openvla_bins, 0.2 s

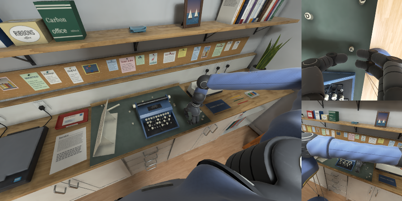R 313 155 871, 0 71 71, 33 67 -67, 19, tips 0 -22 159, 15 20 160, -15 20 160. Base. Head -20 45. Camera 798, 0 -70 -71

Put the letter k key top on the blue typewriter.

128 136 136 128 124 124 33 128 128 128 128 128 128 128 128 128 128 128 128 128 128
